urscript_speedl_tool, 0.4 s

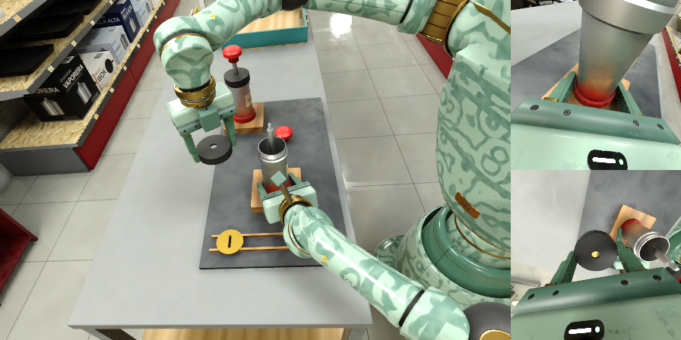R -137 421 459, 0 100 0, 88 0 48, 71. L -21 577 482, -27 36 89, 96 0 29, 70. Base. Camera 1383, -9 73 67, 99 12 0

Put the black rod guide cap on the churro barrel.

speedl(in_tool([0.034, 0.079, -0.073, -0.01, 0.01, -0.68]), a=5) # right
rq_move(118) # right
speedl(in_tool([0.000, 0.000, 0.000, 0.00, 0.00, 0.00]), a=5) # left
rq_move(118) # left
set_base([0.000, 0.000, 0.000])
